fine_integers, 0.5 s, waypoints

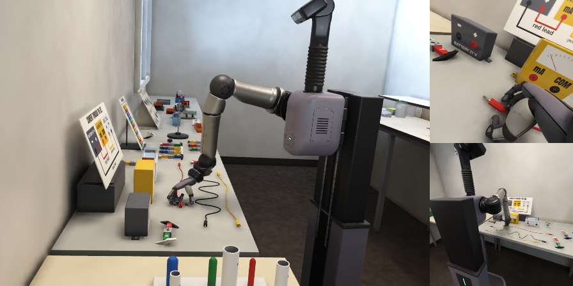R 477 -100 -2, 5 42 -91, 99 -12 0, 19, tips 13 17 90, 14 61 91, 5 37 62, -8 34 55. Base. Camera 688 1261 568, -23 -95 -23, -97 22 6
47673,-9978,-173,-21062,-18653,-4649,1924,1331,1734,9018,1375,6144,9104,499,3692,6191,-839,3401,5522,0,0,0

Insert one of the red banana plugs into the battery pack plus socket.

47503,-9770,-241,-21145,-18559,-4667,1111,1431,2234,9018,1411,5441,9103,579,3695,6209,-841,3400,5532,-9,-3,1
